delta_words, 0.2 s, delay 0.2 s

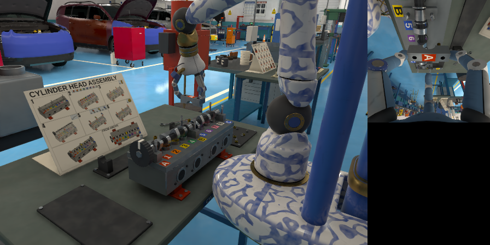R 45 252 921, 16 95 25, -45 -16 88, 73, tips 0 -52 146, 44 27 147, -27 15 144. Base. Camera 507, 1 37 93, 100 -2 0

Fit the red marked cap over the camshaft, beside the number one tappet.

R left 52 near 89 tipnear 1 close 15t499514499i489482497m500500500 B500500500
